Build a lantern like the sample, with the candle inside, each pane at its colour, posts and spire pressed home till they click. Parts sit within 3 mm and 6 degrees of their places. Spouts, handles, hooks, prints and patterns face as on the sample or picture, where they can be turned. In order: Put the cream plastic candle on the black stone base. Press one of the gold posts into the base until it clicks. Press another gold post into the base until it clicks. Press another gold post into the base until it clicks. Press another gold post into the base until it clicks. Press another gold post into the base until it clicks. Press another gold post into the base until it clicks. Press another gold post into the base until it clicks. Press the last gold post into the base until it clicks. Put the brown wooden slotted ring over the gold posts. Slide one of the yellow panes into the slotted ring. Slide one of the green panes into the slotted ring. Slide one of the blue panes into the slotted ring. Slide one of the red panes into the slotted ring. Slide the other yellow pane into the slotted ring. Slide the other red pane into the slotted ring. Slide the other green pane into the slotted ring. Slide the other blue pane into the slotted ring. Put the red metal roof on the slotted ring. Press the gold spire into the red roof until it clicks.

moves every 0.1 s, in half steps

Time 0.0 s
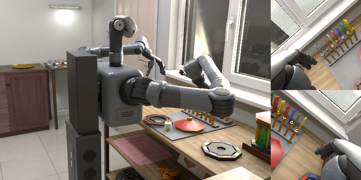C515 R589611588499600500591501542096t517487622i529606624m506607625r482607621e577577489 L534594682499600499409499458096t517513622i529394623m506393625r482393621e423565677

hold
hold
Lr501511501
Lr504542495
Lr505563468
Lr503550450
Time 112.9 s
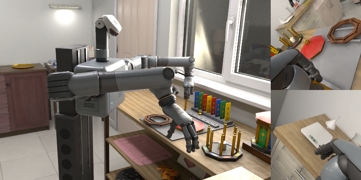C515 R541611478500600501565501424096t517487622i529606623m506607625r482607621e441559465 L589638702499600499510501600006t517468624i524445625m506444625r487460567e511580708

Lt500496499i500502499m500501499
Lt501490497i500504498m500503498r500500498
L500490500t502484495i499507497m500506496r500500497
L500480498t502484494i499508497m500508496r500500497
L498474498t501484495i499510497m500509496r500500497
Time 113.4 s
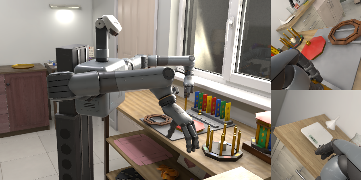C515 R541611478500600501565501424096t517487622i529606623m506607625r482607621e441559465 L589635702499600499510501600003t517465623i524446625m506445625r487460564e511579708

L498474500r500500497
L500484500r500500497
L500494500r500500497
hold
Lt502484494i499508496r500499497
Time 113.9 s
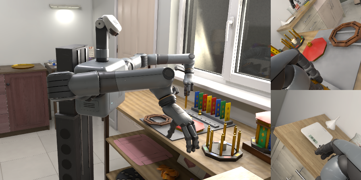C515 R541611478500600501565501424096t517487622i529606623m506607625r482607621e441559465 L589632702499600499510501600003t517466624i524447625m506445625r487460559e511577708

L500498498
L502492484500502500500
L505486463500506500500t502484495r500499499
L507480434500510500500
L510480412498512500500e512496496
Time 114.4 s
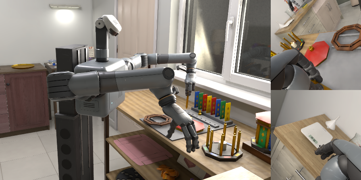C515 R541611478500600501565501424096t517487622i529606623m506607625r482607621e441559465 L590629692499600499515501599003t517465623i524447625m506445625r487458557e511577708

L512480397498514500500e519502493
L513480393500516500500
L511482393500516500500
L511482393498516500500
L511482391498514500500
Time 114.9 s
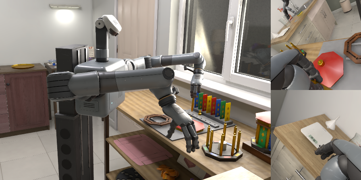C515 R541611478500600501565500424096t517487622i529606623m506607625r482607621e441559465 L593624662498600499530502596003t517465624i524447625m506445625r487458557e518581705

L513484391498514500500
L513488391498516498500
L513494391498516498500e551526460
L511498391500516500500e554520454
L511498391500516500500
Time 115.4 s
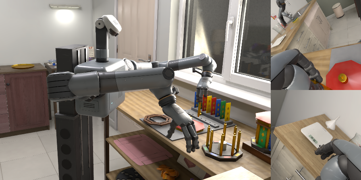C515 R541611478500600501565500424096t517487622i529606623m506607625r482607621e441559465 L596622632498600499544502590003t517465624i524447625m506445625r487458557e532588694

L513502391498516500500
L513508391498514500500
L513514391498514498500
L511516393498516498500
L511516393498516500500
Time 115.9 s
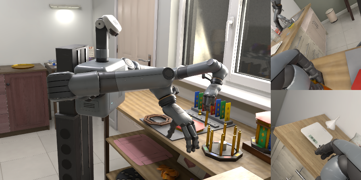C515 R541611478500600500565500424096t517487622i529606623m506607625r482607621e441559465 L599625603498600498557503582003t517465624i524447625m506445625r487458557e547595675

L511518393500516500500
L510520398500514498500
L509524410500514498500
L508528440500510498500
L504530469498506498500
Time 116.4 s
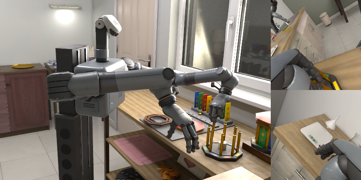C515 R541611478500600501565501424096t517487622i529606623m506607625r482607621e441559465 L602631580498600499566502575003t517465624i524447625m506445625r487458557e554596652

L501520492
L500508500
R500500502
hold
R500500498 L500500498
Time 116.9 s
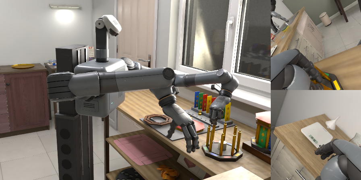C515 R542611478500600501565501424096t517487622i529606623m506607625r482607621e441559465 L602633579498600498567503575003t517465624i524447625m506445625r487458557e554597651

L500506500499502496500
L498514500499504494500
L498518502499502494500e497504510
L500518500e497502508
L500512500
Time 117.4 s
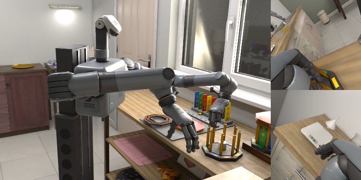C515 R541611478500600501565501424096t517487622i529606623m506607625r482607621e441559465 L602637579502600497568501574003t517465624i524447625m506445625r487458557e554598653

hold
hold
hold
L500510500t502481493i499510496m500511494r500499500
L500518500t504472488i499514494m500515492
L500524500t504470486i499515493m500515491
